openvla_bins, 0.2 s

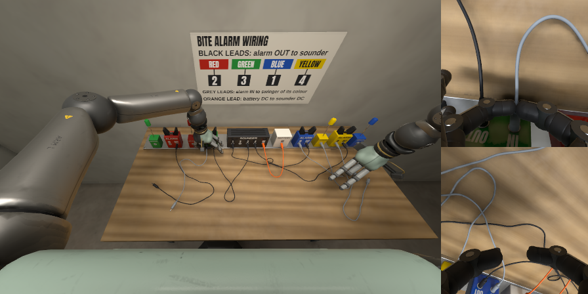R 513 92 606, -14 53 83, -76 48 -43, 24, tips 0 -22 129, 23 102 130, 0 20 130, -23 103 129. L -71 9 779, 11 57 81, -99 5 9, 0, tips 0 10 129, 23 -77 145, 0 -6 131, -23 -77 145. Base. Head 0 52. Camera 661, 0 -62 -79

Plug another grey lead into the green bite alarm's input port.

128 128 128 128 128 128 49 128 128 128 128 128 128 128 128 128 128 128 128 128 131 127 126 128 129 0 128 128 128 128 128 128 128 128 128 128 128 128 128 128 128 128 128
